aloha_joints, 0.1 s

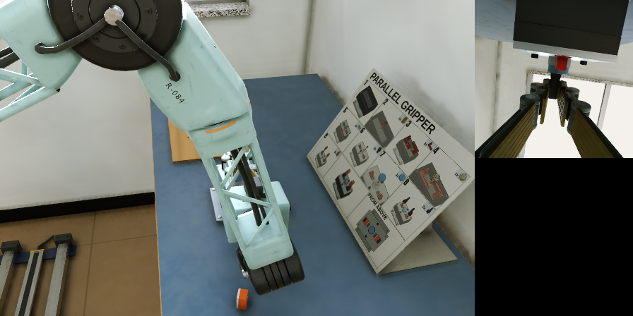R joints 7 59 105 82 88 17, 781 245 129, 0 100 -7, -100 0 0, 15. Torso joints 22. Camera 628 -513 710, 16 78 -60, 98 -20 1
[0.122, 1.023, 1.827, 1.437, 1.534, 0.291, 0.08, 0.022]

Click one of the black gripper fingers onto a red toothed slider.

[0.122, 1.016, 1.831, 1.432, 1.517, 0.293, 0.00, 0.022]
